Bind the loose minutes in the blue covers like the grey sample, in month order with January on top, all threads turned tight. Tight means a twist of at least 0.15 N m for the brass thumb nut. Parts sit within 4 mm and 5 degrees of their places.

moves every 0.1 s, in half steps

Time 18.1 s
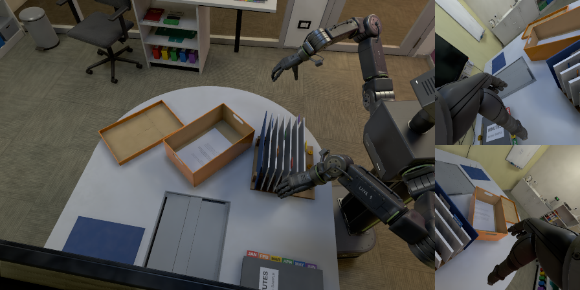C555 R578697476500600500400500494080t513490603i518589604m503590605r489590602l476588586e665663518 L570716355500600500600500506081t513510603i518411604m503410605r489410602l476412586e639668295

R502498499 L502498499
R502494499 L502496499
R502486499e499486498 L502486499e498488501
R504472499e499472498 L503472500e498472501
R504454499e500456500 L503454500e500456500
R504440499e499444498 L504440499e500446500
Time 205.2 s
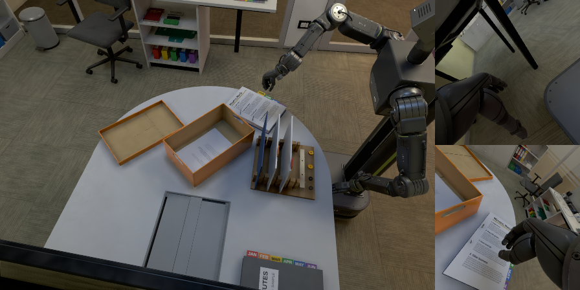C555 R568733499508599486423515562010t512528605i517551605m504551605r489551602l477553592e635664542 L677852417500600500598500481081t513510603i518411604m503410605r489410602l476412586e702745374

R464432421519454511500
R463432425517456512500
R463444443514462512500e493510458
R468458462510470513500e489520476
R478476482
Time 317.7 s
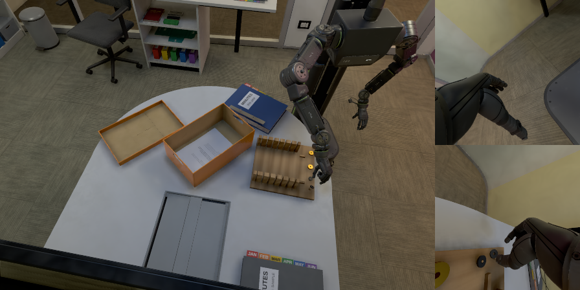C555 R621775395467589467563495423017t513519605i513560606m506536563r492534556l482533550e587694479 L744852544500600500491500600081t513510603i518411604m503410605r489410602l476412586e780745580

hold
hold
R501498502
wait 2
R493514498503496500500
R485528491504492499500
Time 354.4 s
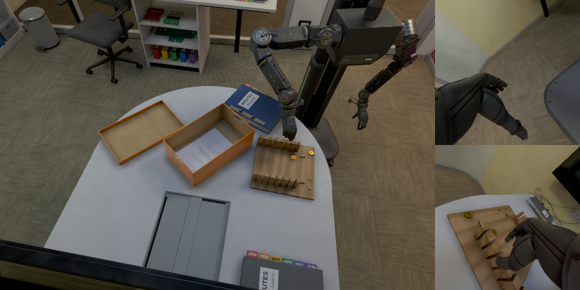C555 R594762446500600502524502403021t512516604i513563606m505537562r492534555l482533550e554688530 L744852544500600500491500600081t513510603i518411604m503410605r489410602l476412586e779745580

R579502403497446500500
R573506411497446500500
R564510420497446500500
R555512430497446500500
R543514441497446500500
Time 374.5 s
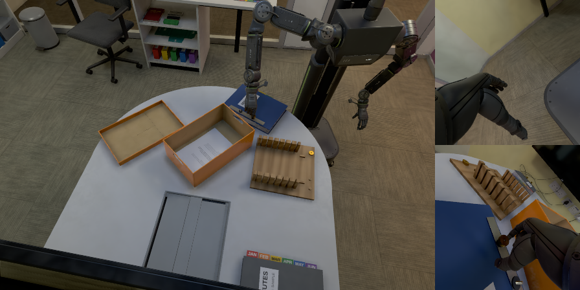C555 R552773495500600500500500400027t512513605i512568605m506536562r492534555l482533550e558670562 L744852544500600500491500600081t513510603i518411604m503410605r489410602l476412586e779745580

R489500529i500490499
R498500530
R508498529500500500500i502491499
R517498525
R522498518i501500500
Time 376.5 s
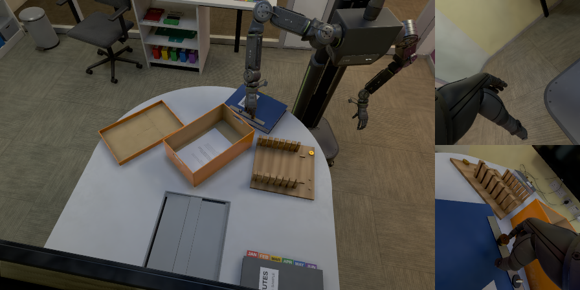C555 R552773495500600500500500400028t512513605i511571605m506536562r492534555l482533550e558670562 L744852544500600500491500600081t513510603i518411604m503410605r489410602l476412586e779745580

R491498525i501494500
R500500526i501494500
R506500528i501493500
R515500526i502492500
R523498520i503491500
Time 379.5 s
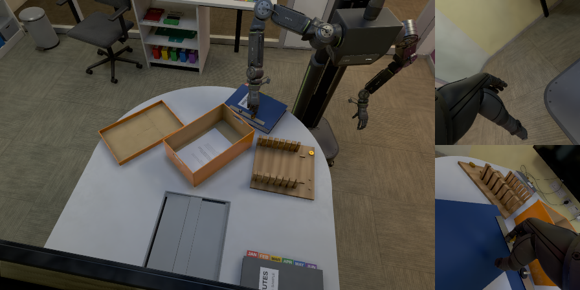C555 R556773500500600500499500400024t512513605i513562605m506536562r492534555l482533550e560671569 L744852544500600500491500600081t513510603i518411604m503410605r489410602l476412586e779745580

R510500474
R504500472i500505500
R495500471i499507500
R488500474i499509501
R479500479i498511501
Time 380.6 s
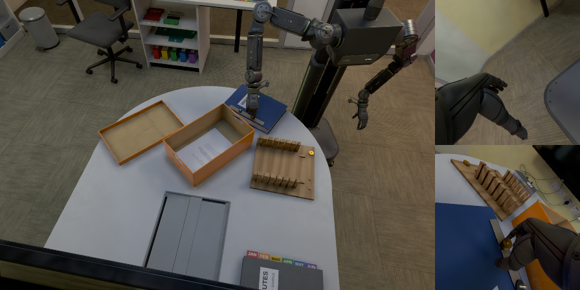C555 R554773494500600500499500400028t512513605i512569606m506536562r492534555l482533550e558672563 L744852544500600500491500600081t513510603i518411604m503410605r489410602l476412586e779745580

Ri501495500
R497498502
R486496505i501495499
R482496509i501494499
R478498514i501493499
R483498521i500492499
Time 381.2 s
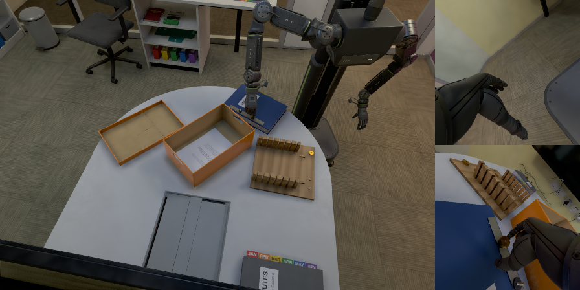C555 R552773495500600500500500400028t512513605i513570605m506536562r492534555l482533550e558670561 L744852544500600500491500600081t513510603i518411604m503410605r489410602l476412586e779745580

R488498527i500491499
R498498530i501490499
R506498531i501489500
R517498525i502490500
R525498519
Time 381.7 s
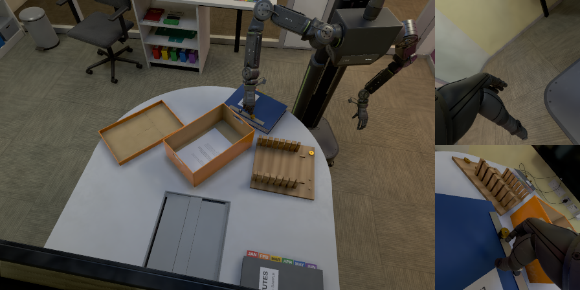C555 R551773500500600500499500400023t512513605i513560605m506536562r492534555l482533550e559669565 L744852544500600500491500600081t513510603i518411604m503410605r489410602l476412586e779745580

R526498510i500502500
R528500501i499506501
R527500492
R523500484i500504500
R516498478
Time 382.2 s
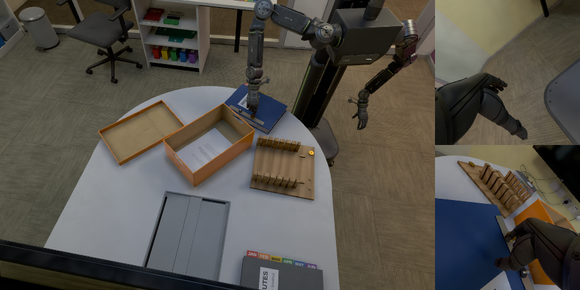C555 R556773500500600500499500400024t512513605i513562605m506536562r492534555l482533550e560671568 L744852544500600500491500600081t513510603i518411604m503410605r489410602l476412586e779745580

R509500473i500504500
R502500470i500506500
R495500471i499509501
R486500475i498511501
R478500482i498511501
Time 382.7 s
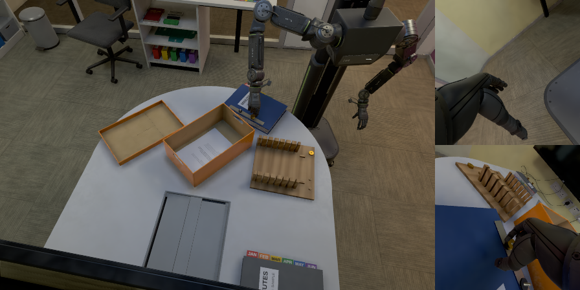C555 R557773496500600500500500400024t512513605i514563605m506536562r492534555l482533550e558672565 L744852544500600500491500600081t513510603i518411604m503410605r489410602l476412586e779745580

R474500490i497509500
R472500496
R475500507i499498500
R480498513i501495500
R485498519i501494500
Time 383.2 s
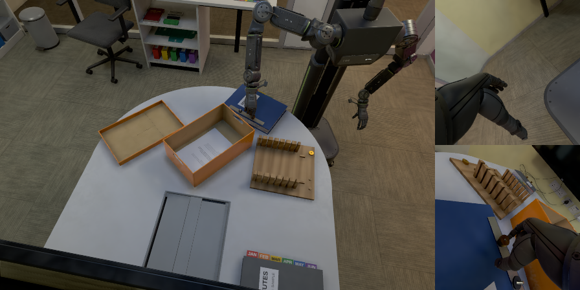C555 R552773495500600500500500400028t512513605i512571606m506536562r492534555l482533550e558670561 L744852544500600500491500600081t513510603i518411604m503410605r489410602l476412586e779745580

R490498523i501494500
R498500527i501493500
R505500529i501491500
R515498526i502490499
R524498522i502489499
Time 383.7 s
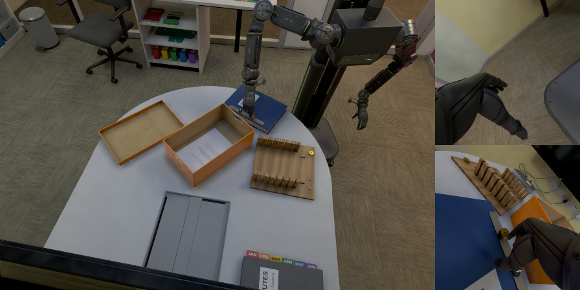C555 R550773499500600500499500400028t512513605i511571605m506536562r492534555l482533550e559669564 L744852544500600500491500600081t513510603i518411604m503410605r489410602l476412586e779745580

R531498514i503489499
R534498504
R529498492i500502501
R523500484i499505501
R516500478
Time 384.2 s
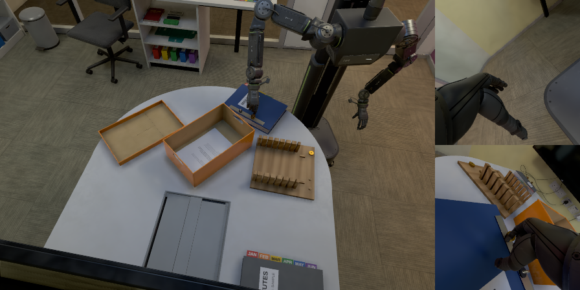C555 R556773500500600500499500400024t512513605i513562605m506536562r492534555l482533550e560671568 L744852544500600500491500600081t513510603i518411604m503410605r489410602l476412586e779745580

R509500473i500504500
R502500470i500507501
R497500470i500510501
R491500472i499515502
R483500475i499520502
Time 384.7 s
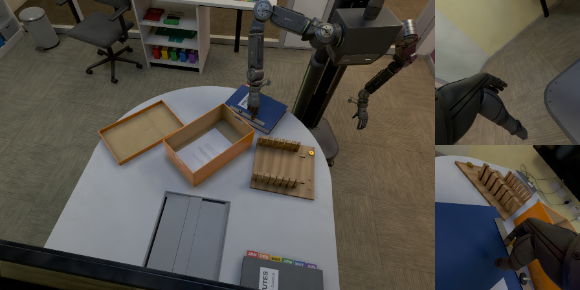C555 R556773496500600500499500400020t512513605i514554604m506536562r492534555l482533550e558672566 L744852544500600500491500600081t513510603i518411604m503410605r489410602l476412586e779745580

R478500484i498521501
R475500491i498521500
R474500500i498520500
R476500508i498517499
R481500515i497513499
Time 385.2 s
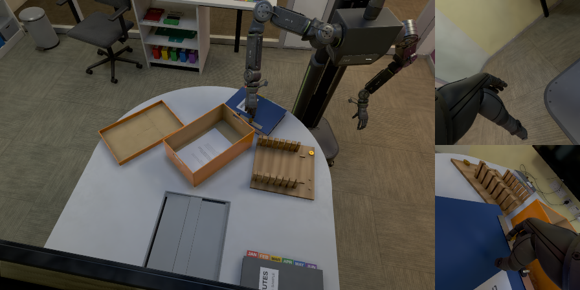C555 R552773495500600500500500400028t512513605i514570606m506536562r492534555l482533550e558670562 L744852544500600500491500600081t513510603i518411604m503410605r489410602l476412586e779745580

R487500520
R494500522i497507499
R503500523i498502499
R513500523i500496500
R522498518i502490501
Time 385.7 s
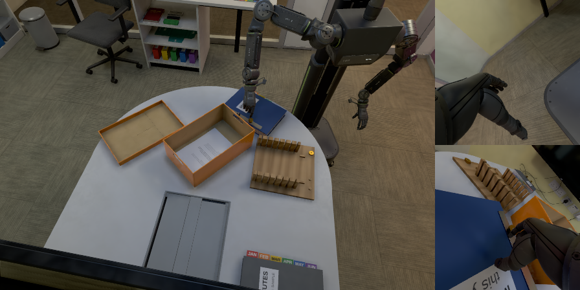C555 R551774499500600500500500400031t512513605i511576604m506536562r492534555l482533550e559669564 L744852544500600500491500600081t513510603i518411604m503410605r489410602l476412586e779745580

R526498510i502490501
R528498501
R527500492
R522500486
R517498479
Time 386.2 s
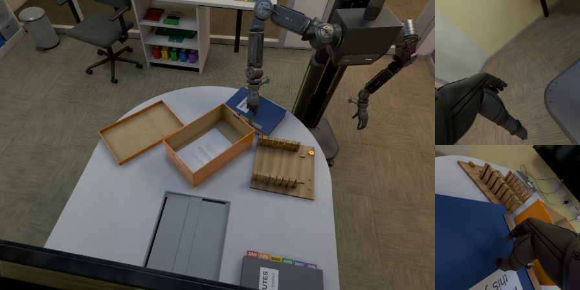C555 R556773500500600500499500400026t512513605i513566606m506536562r492534555l482533550e560672568 L744852544500600500491500600081t513510603i518411604m503410605r489410602l476412586e779745580

R509498475
R504498472
R498500471
R491500469
R482500466
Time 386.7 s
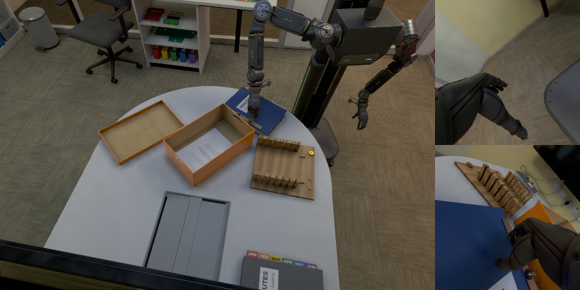C555 R556773495500600500499500400026t512513605i513566606m506536562r492534555l482533550e558673565 L744852544500600500491500600081t513510603i518411604m503410605r489410602l476412586e779745580

R481500469
R486500478
hold
hold
hold
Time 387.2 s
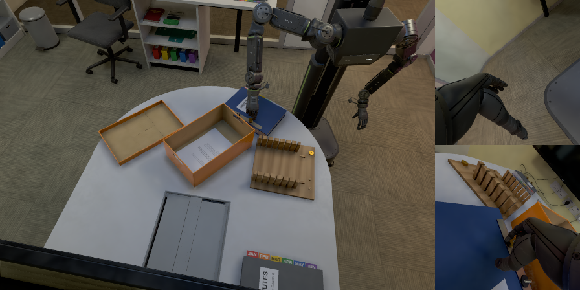C555 R554773491500600500500500400024t512513605i514562605m506536562r492534555l482533550e557672560 L744852544500600500491500600081t513510603i518411604m503410605r489410602l476412586e779745580

Ri499505500
hold
R499486496t501504500i499501500
R501462494t501506499i500495499
R516442478503500500500t501512498i500488498m500500498r500500498l500500498
R543434454504498499500t500501500i499501500m499500500r499500500l500500501
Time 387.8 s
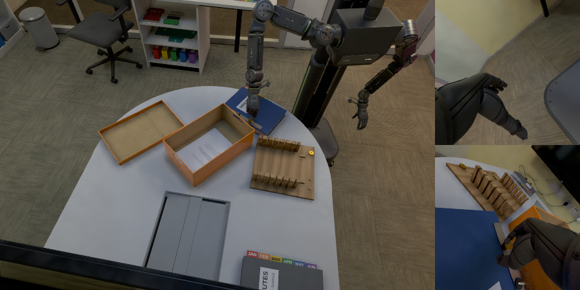C555 R555768489500600501499501400012t513521604i513555604m506536561r492534555l482533549e558668559 L744852544500600500491500600081t513510603i518411604m503410605r489410602l476412586e779745580

R572442429504496499500m500500501r500500501
R592458414504496499500r500500501l500500501
R605472407
R610480407
R612486409502500499500
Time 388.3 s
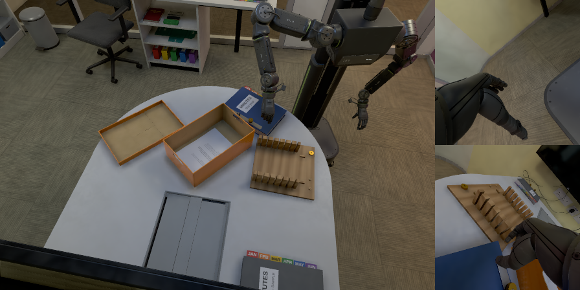C555 R573761473500600503501503400019t512517605i513562605m506536563r492534556l482533550e556669552 L744852544500600500491500600081t513510603i518411604m503410605r489410602l476412586e779745580

R614492409
R614496409500502500500
R617500410
R617504412498504501500
R618508414498504501500
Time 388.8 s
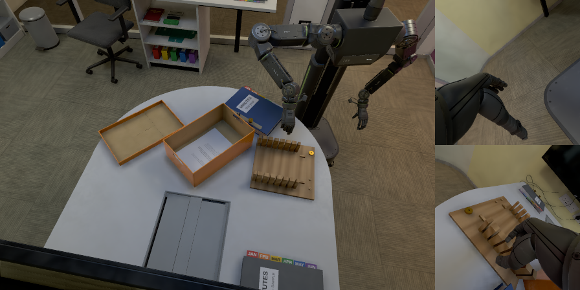C555 R595761456500600504500504400019t512517605i513562605m506536563r492534556l482533550e553685536 L744852544500600500491500600081t513510603i518411604m503410605r489410602l476412586e779745580

R618512417498506501500
R619516418497506500500
R618524424497508500500e548588382
R617534430496512501500
R601542445494514499500
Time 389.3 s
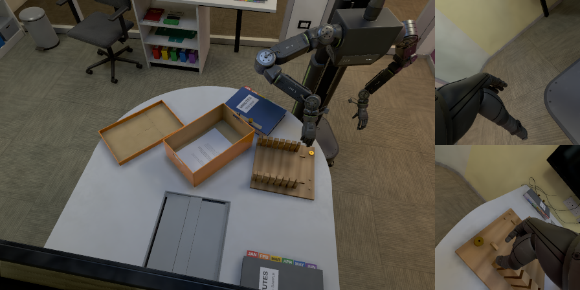C555 R617766441500600503494503400019t512517605i513562605m506536563r492534556l482533550e560703513 L744852544500600500491500600081t513510603i518411604m503410605r489410602l476412586e779745580

R577548469493516501500
R549542488
R524528499496508501500
hold
hold
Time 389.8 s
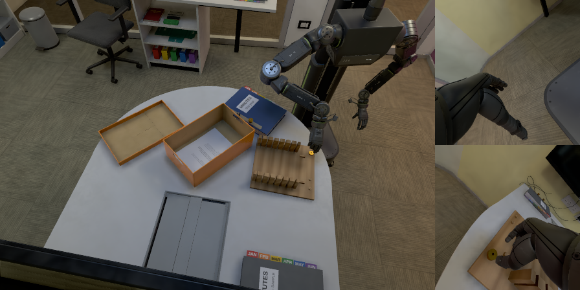C555 R625772438500600500488500401019t512517605i513562605m506536563r492534556l482533550e567712504 L744852544500600500491500600081t513510603i518411604m503410605r489410602l476412586e779745580

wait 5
R500500503
hold
hold
R498524504
R499548506
R499564506
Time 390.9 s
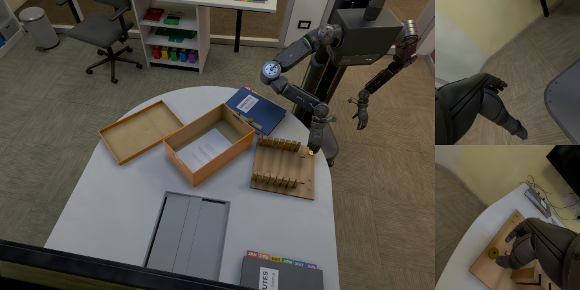C555 R625775438500600500488500401019t512517605i513562605m506536563r492534556l482533550e568713505 L744852544500600500491500600081t513510603i518411604m503410605r489410602l476412586e779745580

R501562504
R500546503
hold
hold
hold
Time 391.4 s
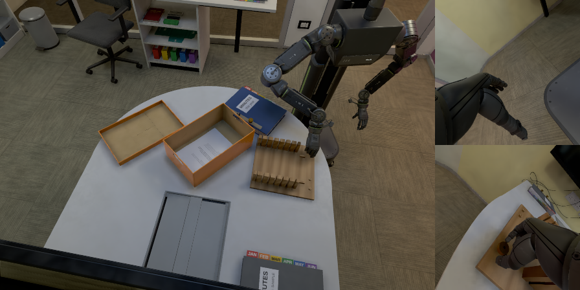C555 R625784438500600500488500401019t512517605i513562605m506536563r492534556l482533550e569717505 L744852544500600500491500600081t513510603i518411604m503410605r489410602l476412586e779745580

hold
hold
R501498502t500506500i500496500
R504498502
Rt500506500i500496500
Rt500505500i500496500
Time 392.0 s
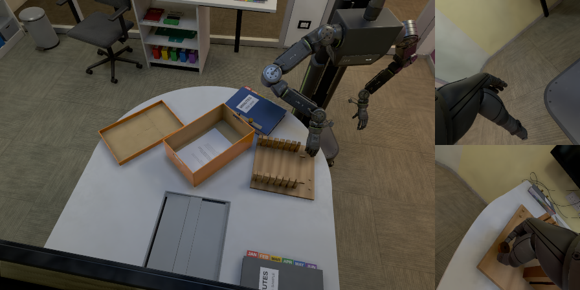C555 R625784438500600500488500401011t513523605i513558605m506536563r492534556l482533550e569717505 L744852544500600500491500600081t513510603i518411604m503410605r489410602l476412586e779745580

Rt500505500i500496500
Rt500503500i500496500
Rt500504498
Rt501508497i501492498m500500498r500500498l501500498
Rt501511497i502490497m500500497
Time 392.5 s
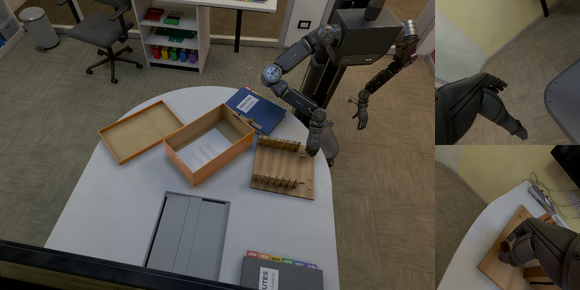C555 R625784438500600500488500401008t513525604i513556605m506537561r492534555l482533549e569717505 L744852544500600500491500600081t513510603i518411604m503410605r489410602l476412586e779745580

Rr500500497
R498494501t501511497i501490497m500500497l500500498
R500474503r500500498
R498446504499498498500m500500497r500500498l500500498
R490418513499492498500
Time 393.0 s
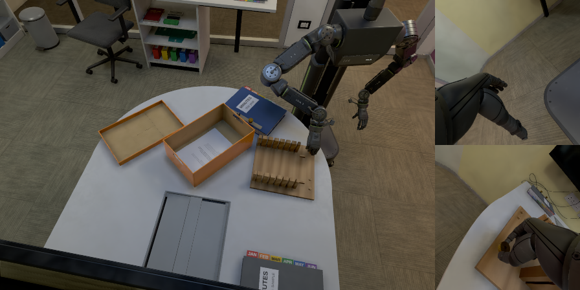C555 R625780439500600500488500401008t513526604i512556605m506537557r492534551l482533546e569716505 L744852544500600500491500600081t513510603i518411604m503410605r489410602l476412586e779745580

R474402525500488500500m500500497r500500498l501501498
R446412544500490500500
R418432561m500500498r500500498l500501498
R397454572500502500500
R386466578m500501498r500501498
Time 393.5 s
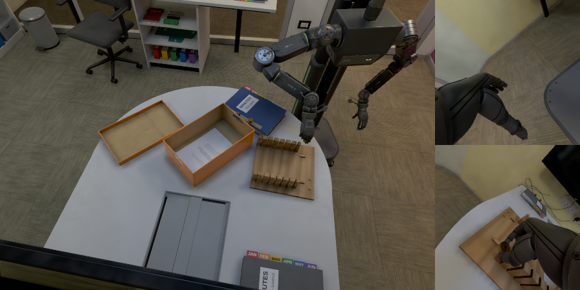C555 R612765448500600499492499400008t513526604i512556605m506537554r492534549l482535544e559703516 L744852544500600500491500600081t513510603i518411604m503410605r489410602l476412586e779745580

R381474579500508500500
R380478580502510499500
R380482580502512499500
R380486580502512499500e496406606
R380490580501514502500r499501499l500501499
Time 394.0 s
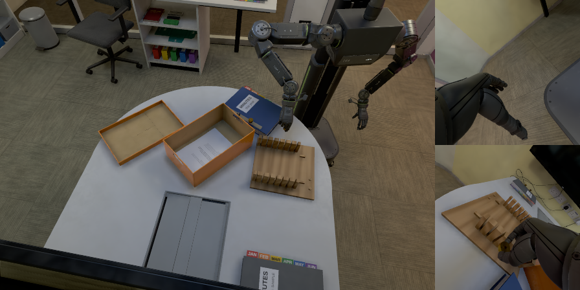C555 R589762463501600500486500401008t513526604i512556605m506538553r492534548l482535543e553683538 L744852544500600500491500600081t513510603i518411604m503410605r489410602l476412586e779745580

R380492580501516502500
R380496580501518502500
R379498579500518500500
R379500579500520500500
R379504579500522500500
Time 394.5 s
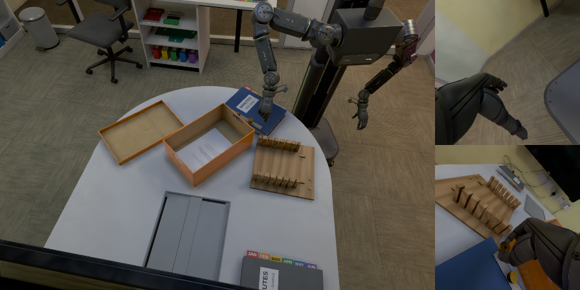C555 R565761478501600500474500403008t513526604i512556605m506538553r491535547l482536542e556670554 L744852544500600500491500600081t513510603i518411604m503410605r489410602l476412586e779745580

R379508579501526502500
R379512576501530502500
R381520574501534502500
R387524570500536500500
R405526561500534500500
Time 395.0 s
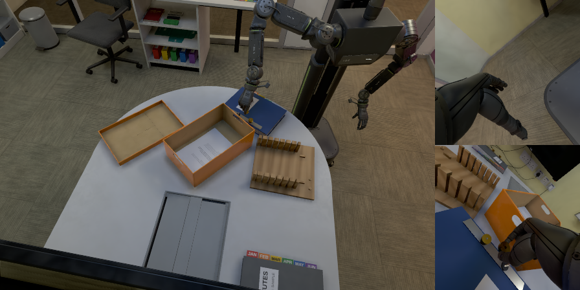C555 R542765492501600499455500411008t513526604i512556605m506538553r491535547l482536542e559666563 L744852544500600500491500600081t513510603i518411604m503410605r489410602l476412586e779745580

R429522545500528500500
R456514529501520502500
hold
hold
R498500501
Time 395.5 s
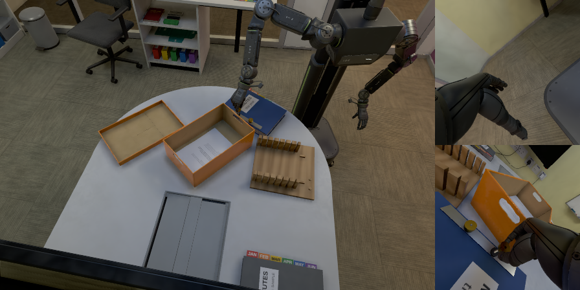C555 R534767497501600500445500416008t513526604i512556605m506538553r491535547l482536542e559669565 L744852544500600500491500600081t513510603i518411604m503410605r489410602l476412586e779745580

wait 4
R503498498
R505498496
hold
hold
hold
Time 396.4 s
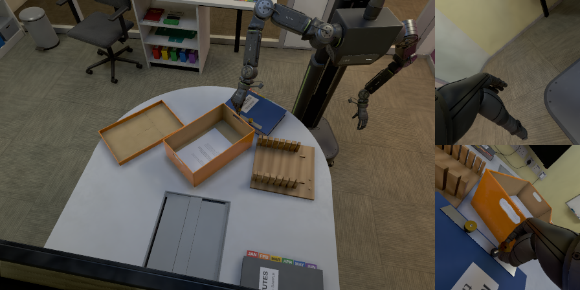C555 R535767496500600500445500416008t513526604i512556605m506538553r491535547l482536542e559669565 L744852544500600500491500600081t513510603i518411604m503410605r489410602l476412586e779745580

R502508499
R503516500
R503520500501500502500
R503516500
R502510499
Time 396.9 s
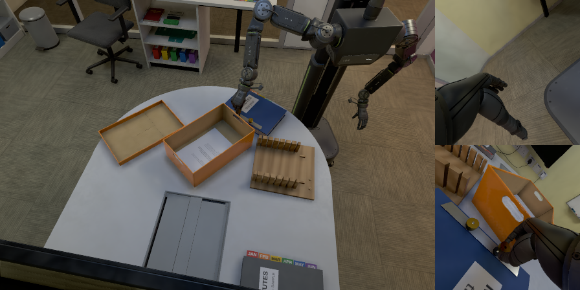C555 R535770496500600500445500416008t513526604i512556605m506538553r491535547l482536542e559671565 L744852544500600500491500600081t513510603i518411604m503410605r489410602l476412586e779745580

hold
hold
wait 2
R503502500
R503506500
R503508500
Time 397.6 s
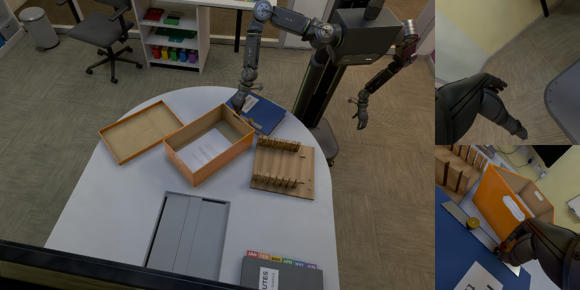C555 R535771496500600500445500416008t513526604i512556605m506538553r491535547l482536542e558672565 L744852544500600500491500600081t513510603i518411604m503410605r489410602l476412586e779745580

R501510502
R501510502t500510497i502489497r500501500
R500510500
hold
hold
